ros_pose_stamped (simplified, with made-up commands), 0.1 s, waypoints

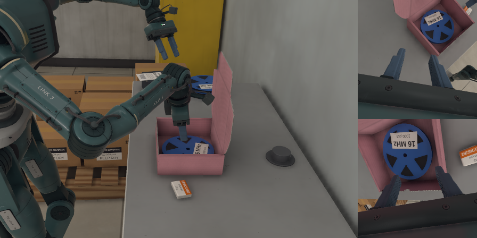R 528 -70 155, 17 31 -93, -3 -95 -32, 64. L 506 258 272, 38 -49 -79, -79 -61 0, 44. Base. Camera 400 -1088 743, 10 87 -48, 100 -8 5
right_pose: {position: {x: 0.5283, y: -0.0696, z: 0.1552}, orientation: {x: -0.983, y: 0.026, z: -0.084, w: 0.161}}
right_gripper: {position: 0.0641}
left_pose: {position: {x: 0.5056, y: 0.2580, z: 0.2718}, orientation: {x: 0.849, y: -0.415, z: 0.292, w: 0.145}}
left_gripper: {position: 0.0442}
base: {forward: 0.0000, left: 0.0000, turn_left: 0.000}

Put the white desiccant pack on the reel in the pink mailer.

right_pose: {position: {x: 0.5257, y: -0.0896, z: 0.1538}, orientation: {x: -0.977, y: -0.121, z: -0.086, w: 0.155}}
left_pose: {position: {x: 0.5047, y: 0.2577, z: 0.2710}, orientation: {x: 0.849, y: -0.415, z: 0.292, w: 0.145}}
base: {forward: -0.0005, left: -0.0006, turn_left: 0.000}
